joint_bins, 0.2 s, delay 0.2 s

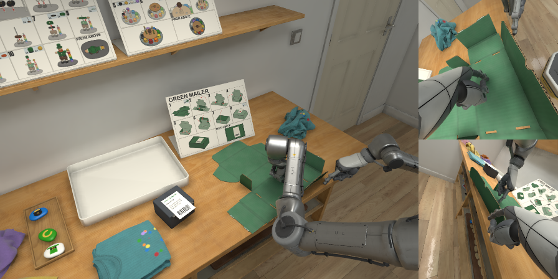R joints -2 36 -26 133 33 -68 0, 453 -196 845, 6 5 -100, 72 69 8, 0, tips 27 85 102, 31 120 130, 5 44 70, -11 41 63. L joints 47 18 -46 87 51 -88 -17, 626 32 857, -9 35 -93, -25 90 36, 0, tips 27 -86 102, 31 -119 131, 5 -43 70, -11 -41 63. Torso joints 784. Base. Camera 174 795 1780, 59 -52 -62, -67 -74 -2

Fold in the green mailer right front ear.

129 128 128 128 128 127 128 0 128 128 128 128 128 128 128 128 128 128 128 128 128 128 128 128 128 128 128 0 128 128 128 127 129 128 128 128 128 128 128 128 128 128 128 128
